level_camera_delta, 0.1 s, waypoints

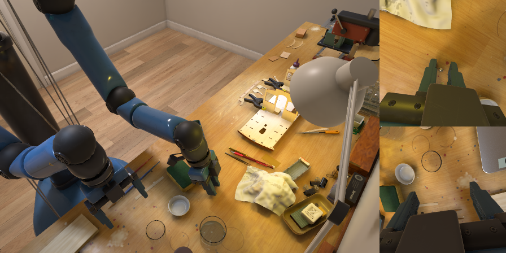R -172 574 285, 25 96 -9, -72 12 -68, 94. L 56 686 401, 32 94 -13, -39 0 -92, 23. Camera 709, -2 72 70, 100 2 0

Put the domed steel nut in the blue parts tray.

R500500500500500501500 L500506500499499500500
